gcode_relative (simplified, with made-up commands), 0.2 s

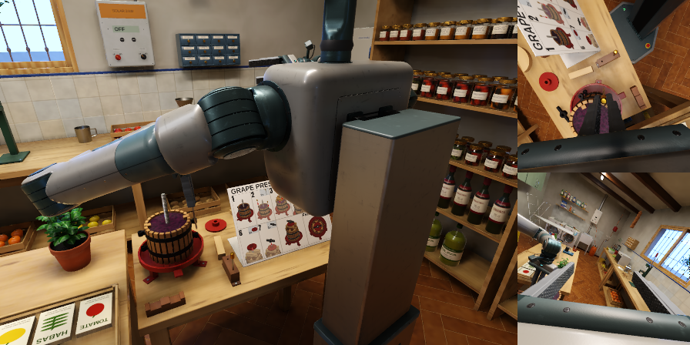R 561 -136 1437, 39 92 -7, 87 -34 35, 128. L 441 205 1053, -4 -8 -100, -88 47 -1, 14. Base. Camera -385 484 1528, 76 -51 -40, -56 -83 -1

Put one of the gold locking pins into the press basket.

T2 G91 G1 X26.5 Y37.4 Z16.8 A0.5 B0.1 C5.2 S0.3
